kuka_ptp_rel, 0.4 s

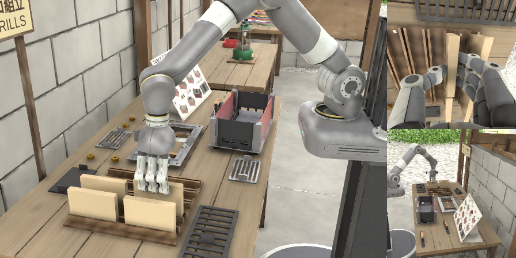R joints -19 39 15 92 -22 55 -61, 580 323 118, 1 9 -100, 13 99 9, 13, tips 0 -19 174, 30 17 178, 0 17 178, -30 17 177. Torso joints 750. Base. Camera 367 1271 724, 11 -90 -41, -99 -12 1

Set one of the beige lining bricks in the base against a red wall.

PTP_REL {A1 0.35, A2 -9.17, A3 -1.77, A4 1.89, A5 1.02, A6 8.02, A7 -0.29}
GRIP(0.0)
